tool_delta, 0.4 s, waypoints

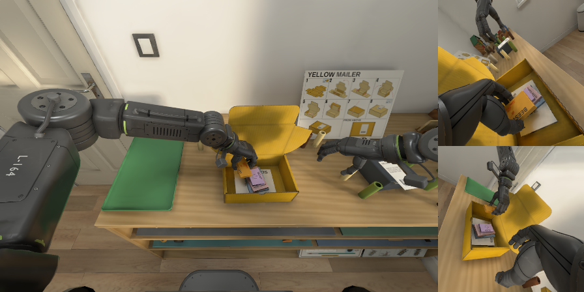R 321 389 269, -11 99 9, -76 -14 64, 55, tips 12 6 104, 17 73 105, 4 73 105, -10 74 102, -23 75 91. L 79 463 314, -1 100 -1, -98 -1 -21, 36, tips 13 -16 104, 17 -64 105, 3 -64 105, -10 -63 102, -23 -61 92. Base. Head 0 49. Camera 582, 0 75 66, 100 0 0

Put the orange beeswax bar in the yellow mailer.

R500500500500500500501t500500500i500500500m500500500r500500500l500501500 L506441548501500501485t500487498i500508499m500503500r500502500l500500500 B500500500 E500499
